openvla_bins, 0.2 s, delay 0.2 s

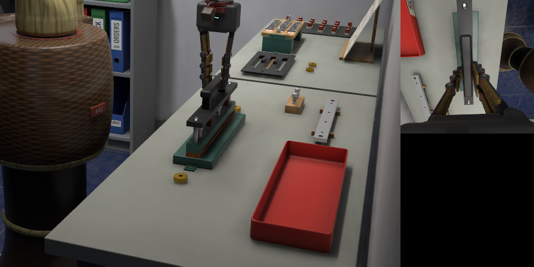R 35 -125 1479, -4 93 36, -96 -14 25, 25. Base. Camera 574, 5 -93 -36

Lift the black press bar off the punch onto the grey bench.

105 123 133 128 128 128 27 128 128 128
